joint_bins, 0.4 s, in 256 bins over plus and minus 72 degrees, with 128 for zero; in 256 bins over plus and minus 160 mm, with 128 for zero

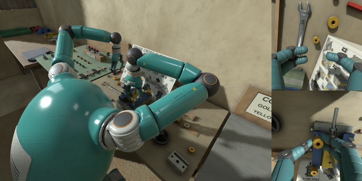R joints 124 52 -58 132 -65 97 -166, 299 -56 981, 0 0 -100, -12 99 0, 15, tips 0 -16 145, 12 16 146, -12 17 146. L joints 143 86 -104 116 -68 83 69, 451 254 958, 0 0 -100, 97 26 0, 36, tips 0 28 130, 12 -26 131, -12 -26 130. Torso joints 378. Base. Camera -96 -437 1453, 58 54 -61, 69 -72 2

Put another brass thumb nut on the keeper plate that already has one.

127 129 129 130 126 127 128 0 128 128 128 128 128 128 128 128 128 128 128 128 128 128 128 128 74 128 128 128 128 128 128 128 128 128 128 128 128 128
